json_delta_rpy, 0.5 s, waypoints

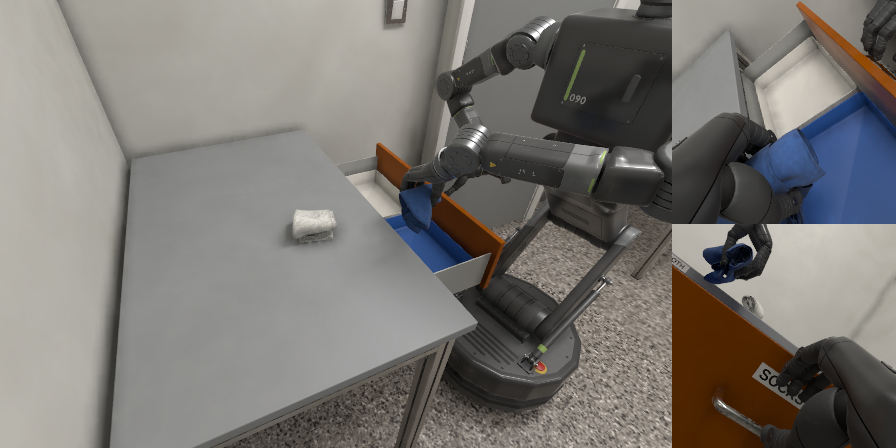R 197 -275 107, 75 -8 -65, 65 -6 76, 39, tips 15 20 124, 21 75 124, 4 73 124, -12 73 121, -27 71 109. L 428 -136 231, 0 0 -100, 10 99 0, 16, tips 15 -32 124, 21 -63 125, 4 -63 125, -12 -58 122, -27 -60 110. Base. Camera 974 324 707, -42 -66 -62, -84 54 0

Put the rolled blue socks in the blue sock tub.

{"right": {"position": {"x": 53.9, "y": -11.2, "z": 94.7}, "rotation": {"roll": -2.7, "pitch": 7.2, "yaw": 13.4}, "grip": 0.58, "thumb": {"thumb_x": 0.0, "thumb_y": -11.1, "thumb_z": 0.6}, "index": {"index_x": 0.0, "index_y": 9.0, "index_z": 1.1}, "middle": {"middle_x": 0.0, "middle_y": 11.5, "middle_z": 1.0}, "ring": {"ring_x": -0.3, "ring_y": 11.3, "ring_z": 0.2}, "little": {"little_x": 0.2, "little_y": 14.3, "little_z": 0.0}}, "left": {"position": {"x": -11.7, "y": -3.7, "z": -124.1}, "rotation": {"roll": -0.1, "pitch": 0.1, "yaw": -0.1}, "grip": 0.15, "thumb": {"thumb_x": -0.1, "thumb_y": -0.8, "thumb_z": -0.1}, "index": {"index_x": 0.0, "index_y": 0.4, "index_z": -0.1}, "middle": {"middle_x": 0.0, "middle_y": 0.2, "middle_z": 0.0}, "ring": {"ring_x": 0.1, "ring_y": -0.4, "ring_z": 0.0}, "little": {"little_x": 0.3, "little_y": -0.7, "little_z": 0.0}}, "base": {"forward": 0.1, "left": 0.0, "turn_left": 0.0}}
